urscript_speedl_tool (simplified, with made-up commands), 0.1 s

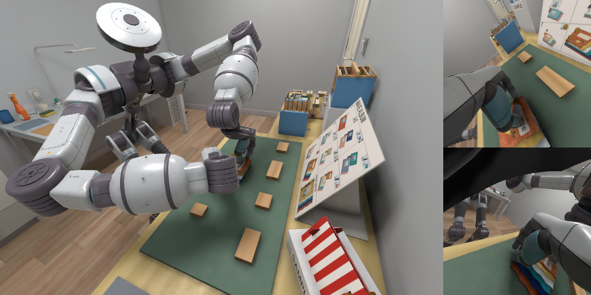R -71 469 576, -6 91 42, -11 -42 90, 4, tips 21 46 153, 29 71 155, 6 70 154. L 60 464 641, -3 100 -4, -53 -5 -85, 9, tips 24 -35 134, 27 -76 136, 9 -54 92. Camera 506, -4 53 85, 100 7 0

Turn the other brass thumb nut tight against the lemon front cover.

right: speedl(in_tool([0.000, 0.000, 0.000, 0.00, 0.00, 0.00]), a=5)
right: rq_move(246)
right: set_thumb([0.000, 0.000, 0.000])
right: set_index([0.000, 0.000, 0.000])
right: set_middle([0.000, 0.000, 0.000])
left: speedl(in_tool([0.000, 0.000, 0.000, 0.00, 0.00, 0.00]), a=5)
left: rq_move(248)
left: set_thumb([0.000, -0.024, 0.000])
left: set_index([0.003, 0.016, 0.000])
left: set_middle([0.000, 0.000, 0.000])
